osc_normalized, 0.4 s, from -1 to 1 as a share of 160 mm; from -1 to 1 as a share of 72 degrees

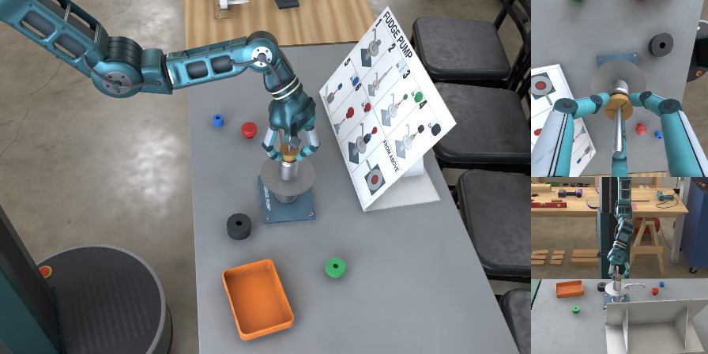R 584 -187 968, 0 0 -100, -64 77 0, 33, tips 0 -25 152, 21 12 151, -22 13 152. Base. Camera 232 -889 1817, 25 59 -77, 93 -37 2

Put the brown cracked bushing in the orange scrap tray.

[-0.001, 0.000, 0.387, 0.000, 0.000, 0.000, 0.75, 0.000, -0.021, 0.013, 0.022, 0.012, 0.030, -0.023, 0.012, 0.025, 0.000, 0.000, 0.000]
